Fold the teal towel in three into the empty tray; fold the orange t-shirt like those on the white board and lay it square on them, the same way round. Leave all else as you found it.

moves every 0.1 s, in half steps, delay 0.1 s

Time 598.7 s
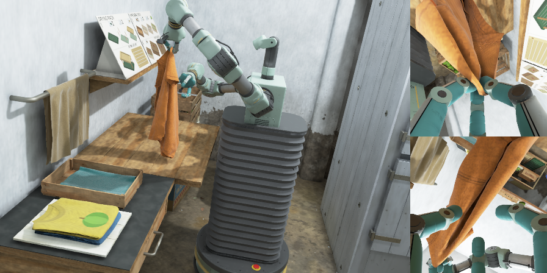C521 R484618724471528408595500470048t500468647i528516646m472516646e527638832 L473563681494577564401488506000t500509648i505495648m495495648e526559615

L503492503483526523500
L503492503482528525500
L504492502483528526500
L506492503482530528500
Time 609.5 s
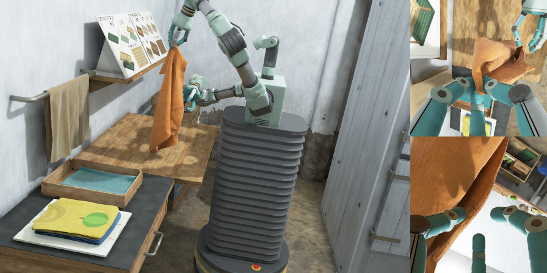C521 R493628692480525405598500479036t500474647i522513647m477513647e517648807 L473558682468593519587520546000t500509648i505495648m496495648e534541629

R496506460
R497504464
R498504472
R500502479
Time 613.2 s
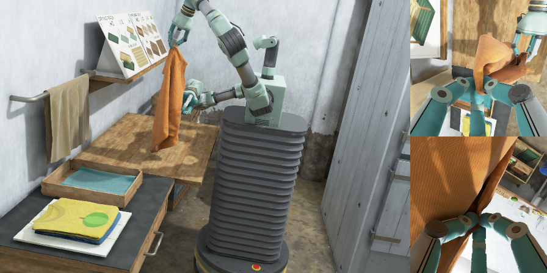C521 R490631681480525405598500479002t500490648i507505649m492505648e514650796 L473558682468593519587520546000t500509648i505495648m496495648e534541629

Rt500514493i485490489m516490490
Rt500523486i474484478m527484479
Rt500529480i467480468m534480469
hold
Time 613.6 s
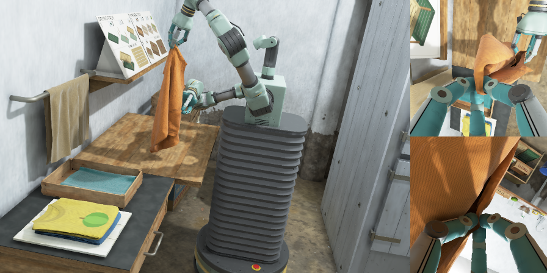C521 R490631681480525405598500479000t500491647i505505648m493505647e514650796 L473558682468593519587520546000t500509648i505495648m496495648e534541629

hold
hold
hold
hold
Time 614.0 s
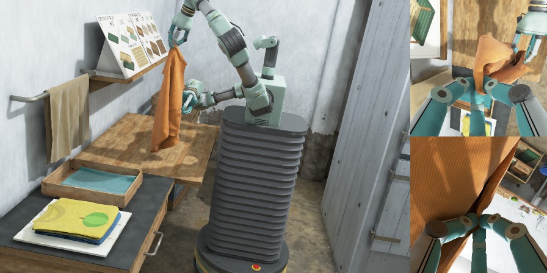C521 R490631681480525405598500479000t500491647i505505648m494505647e514650796 L473558682468593519587520546000t500509648i505495648m496495648e534541629

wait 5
Re495486510
Re488458525
Re481434536
Re480420537
R504498502e482416533
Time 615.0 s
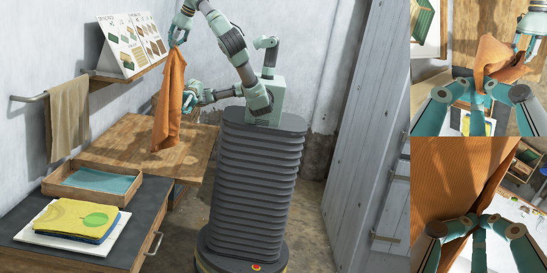C521 R490631681480525405598500479000t500491647i505505648m494505647e512641801 L473558682469593519587520546000t500509648i505495648m496495648e534541629

Re484416530
Re486414523
Re488416514
Re491422511
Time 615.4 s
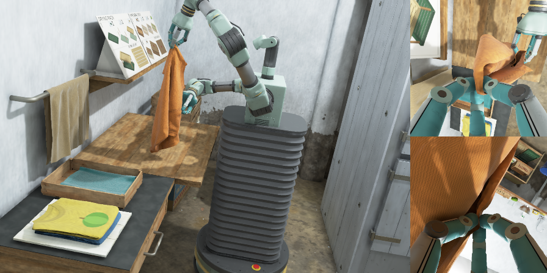C521 R490631681480525405598500479000t500491647i505505648m494505647e509626806 L473558682468593519587520546000t500509648i505495648m496495648e534541629

R504496502e494438505 L501498501500498500500
R508492500502502496500 L497498500501496501500
R511490498502504493500 L493498498501494501500
R516486496503506492500 L492498497501492501500
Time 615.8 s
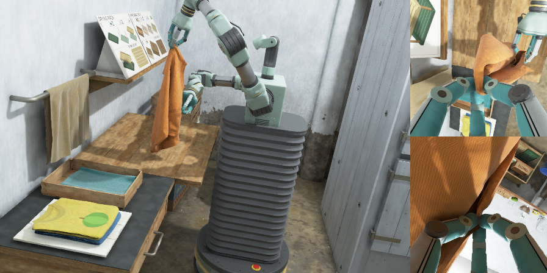C521 R490631681479526406598499478000t500491647i505505648m494505647e508618806 L472558682468593519586520547000t500509648i505495648m496495648e533542629

R516484496505506490500 L489498497501490501500
R517482495505506487500 L487498495501490501500
R517480495506508486500 L486498494503488503500
R519478494505508485500 L483498494503488503500
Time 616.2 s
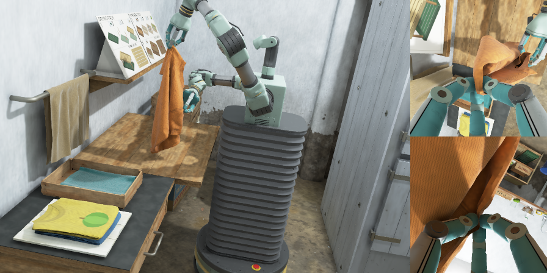C521 R492629680478530407596493475000t500491647i505505648m494505647e507616804 L470558681466592518583520553000t500509648i505495648m495495648e533542629

R520476492506510483500 L482500492503486503500
R522474494506510483500 L481500491503484503500
R522474494508512482500e494458478 L481500491503484503500
R523472493508512482500 L479500492503482503500
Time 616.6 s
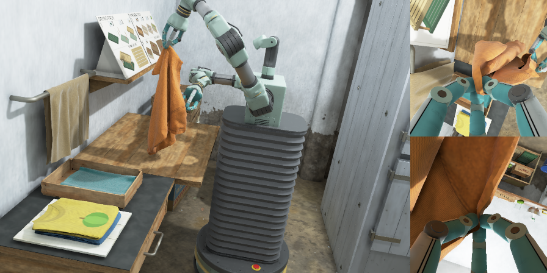C521 R495625678475536410593484468000t500491647i505505648m494505647e506611800 L466559679463591517577520560000t500509648i505495648m495495648e532543629

R522470491509512481500 L479500492503482503500
R523468490508512479500 L478500491503482503500
R522466491509514478500 L476502489503482503500
R524466491509514478500 L476502489504480502500
